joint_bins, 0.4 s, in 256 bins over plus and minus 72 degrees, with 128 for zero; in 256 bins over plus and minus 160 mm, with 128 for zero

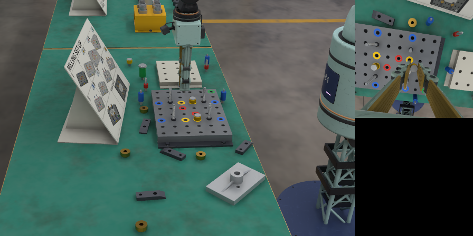R joints -3 42 121 -4 17 6, 676 24 94, -1 -2 -100, 1 -100 2, 22. Torso joints 221. Camera 902 1644 904, -11 -86 -50, -99 11 3

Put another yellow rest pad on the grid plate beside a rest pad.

126 132 126 128 127 131 0 128
